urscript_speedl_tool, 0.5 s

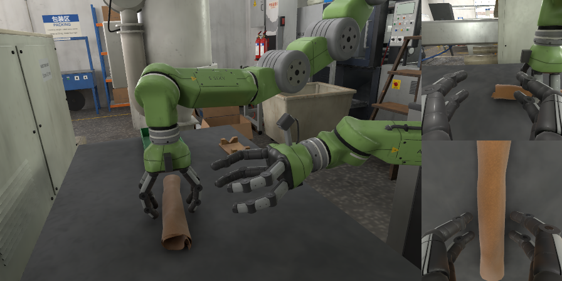R -101 336 549, 0 100 0, 98 0 20, 61, tips 18 -39 147, 18 38 147, -18 38 147, -18 -39 147. L 17 238 447, -95 17 -26, -26 5 96, 79, tips 18 48 147, 18 -48 147, -18 -48 146, -18 48 147. Base. Camera 358, -2 33 94, 100 5 0

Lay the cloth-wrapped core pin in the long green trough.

speedl(in_tool([0.001, 0.000, 0.007, -0.01, 0.00, 0.00]), a=5) # right
rq_move(148) # right
set_thumb([0.000, 0.010, 0.000]) # right
set_index([0.000, -0.011, 0.000]) # right
set_middle([0.000, -0.011, 0.000]) # right
set_ring([0.000, 0.009, 0.000]) # right
speedl(in_tool([0.000, 0.000, 0.000, 0.00, 0.00, 0.00]), a=5) # left
rq_move(94) # left
set_thumb([0.000, 0.000, 0.000]) # left
set_index([0.000, 0.000, 0.000]) # left
set_middle([0.000, 0.000, 0.000]) # left
set_ring([0.000, 0.000, 0.000]) # left
set_base([0.000, 0.000, 0.000])
